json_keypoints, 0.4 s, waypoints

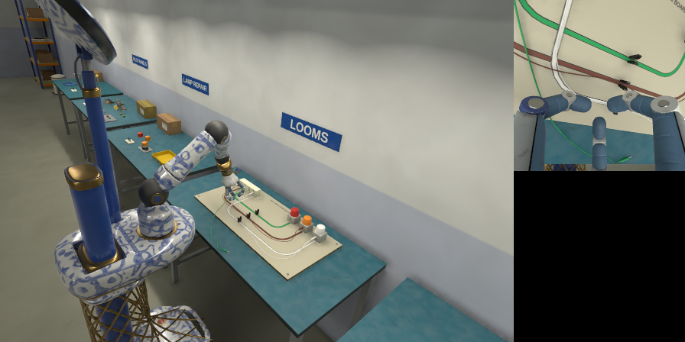R 544 116 117, 24 -20 -95, -17 -97 16, 23, tips 0 -20 133, 17 10 133, -17 10 133. Base. Camera -326 -1015 1022, 59 66 -46, 76 -64 6
{"arm": {"points": [516.1, 139.3, 230.7, 548.2, 136.7, 113.1, 540.7, 94.7, 120.0], "thumb": [0.0, -19.8, 132.9], "index": [17.0, 9.7, 132.6], "middle": [-16.8, 9.7, 133.0]}, "base": [0.0, 0.0, 0.000]}

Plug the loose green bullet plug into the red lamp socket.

{"arm": {"points": [436.6, 75.2, 210.7, 471.6, 45.1, 97.8, 446.8, 10.8, 107.6], "thumb": [0.0, -20.4, 132.9], "index": [17.1, 9.7, 132.6], "middle": [-16.9, 9.7, 132.9]}, "base": [-0.1, 0.0, 0.000]}
